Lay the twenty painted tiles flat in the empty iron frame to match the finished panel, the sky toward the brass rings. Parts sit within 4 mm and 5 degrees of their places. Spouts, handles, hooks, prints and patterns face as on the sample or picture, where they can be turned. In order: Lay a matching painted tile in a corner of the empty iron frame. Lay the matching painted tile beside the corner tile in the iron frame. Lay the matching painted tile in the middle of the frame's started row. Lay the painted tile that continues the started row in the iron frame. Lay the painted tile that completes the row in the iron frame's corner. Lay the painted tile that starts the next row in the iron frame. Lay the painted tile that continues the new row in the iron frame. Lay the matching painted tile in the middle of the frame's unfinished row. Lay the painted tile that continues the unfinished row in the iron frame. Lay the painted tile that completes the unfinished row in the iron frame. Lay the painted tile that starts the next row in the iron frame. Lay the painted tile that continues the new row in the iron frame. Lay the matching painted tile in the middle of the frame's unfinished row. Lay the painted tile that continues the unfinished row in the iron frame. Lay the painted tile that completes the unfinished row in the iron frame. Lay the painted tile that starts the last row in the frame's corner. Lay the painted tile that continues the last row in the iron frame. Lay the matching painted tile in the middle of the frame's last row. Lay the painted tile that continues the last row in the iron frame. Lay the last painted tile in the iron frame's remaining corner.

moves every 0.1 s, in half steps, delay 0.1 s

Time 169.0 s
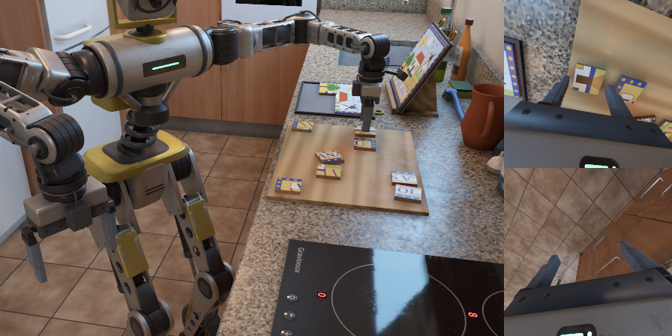C528 R431629415500600500572500569110e370555449 L580636576500600500487500401067e538584635

L502510499
L503520501
L503520501
L502514499
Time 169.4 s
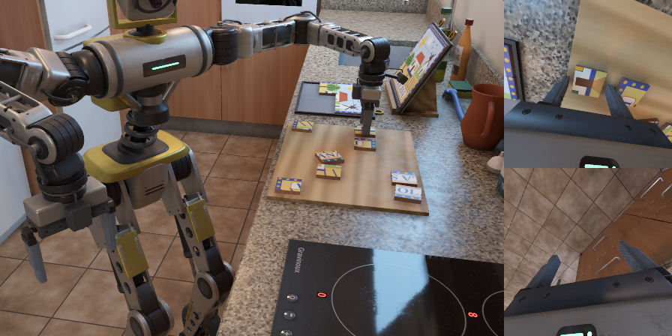C528 R431629415500600500572500569110e370555449 L580639576500600500487500401067e538584635

hold
L500502500
hold
hold
L500500500499500498481
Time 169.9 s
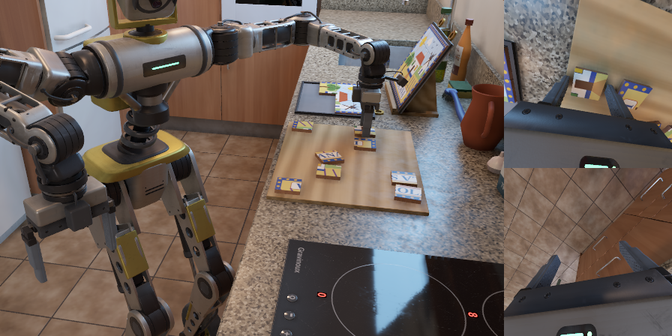C528 R431629415500600500572500569110e370555449 L580641576500600500487500401067e538584634

hold
L500500500500500500500
hold
L500492500
L500478500500500500504
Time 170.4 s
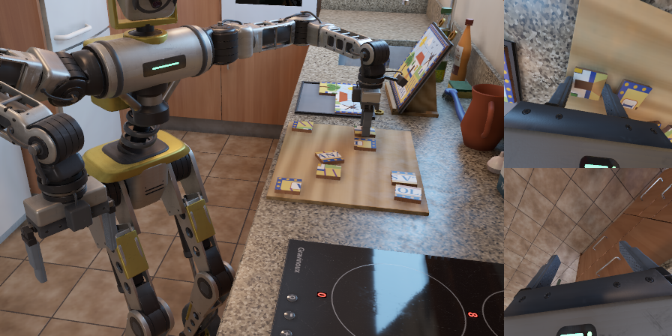C528 R431629415500600500572500569110e370555449 L580640576500600500487500401055e538584635

L499470506500502500500
L497472514500508500500
L490478535500524500500
L482484567503544501500
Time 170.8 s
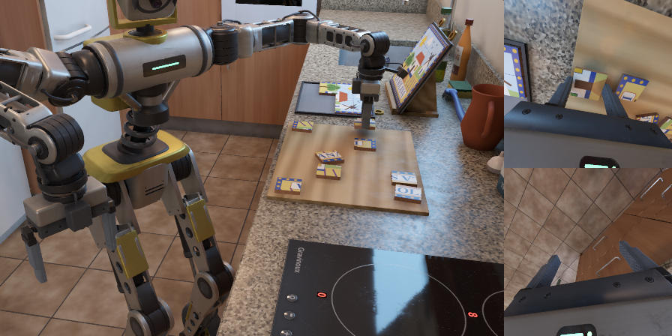C528 R431630415500600500572500569110e370555449 L580635578500600500482500402055e537584636

L476492595504558499500
Re500498500 L475496608503566498500e427512560
L473498611503570498500e419516558
L471502612504572499500e418516550
